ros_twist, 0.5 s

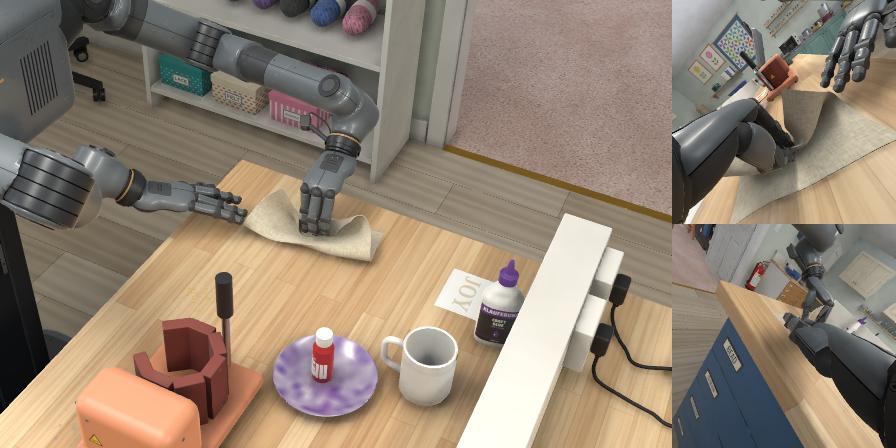R 348 124 852, 22 15 -96, 80 54 27, 27, tips 58 103 74, 33 143 96, 6 150 106, -22 144 97. L 549 209 881, 4 -34 -94, -9 93 -35, 0, tips 16 -35 124, 24 -49 125, 6 -51 125, -13 -48 121. Camera 1081 -908 1982, -30 69 -66, 90 44 5

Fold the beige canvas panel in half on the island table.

right_twist: {linear: {x: 0.065, y: -0.138, z: 0.025}, angular: {x: 0.00, y: -0.01, z: 0.73}}
right_gripper: {position: 0.027}
right_thumb: {thumb_x: 0.000, thumb_y: 0.000, thumb_z: 0.000}
right_index: {index_x: 0.000, index_y: 0.000, index_z: 0.000}
right_middle: {middle_x: 0.000, middle_y: 0.000, middle_z: 0.000}
right_ring: {ring_x: 0.000, ring_y: 0.000, ring_z: 0.000}
left_twist: {linear: {x: 0.000, y: 0.000, z: 0.000}, angular: {x: 0.00, y: 0.00, z: 0.00}}
left_gripper: {position: 0.000}
left_thumb: {thumb_x: 0.000, thumb_y: 0.000, thumb_z: 0.000}
left_index: {index_x: 0.000, index_y: 0.000, index_z: 0.000}
left_middle: {middle_x: 0.000, middle_y: 0.000, middle_z: 0.000}
left_ring: {ring_x: 0.000, ring_y: 0.000, ring_z: 0.000}
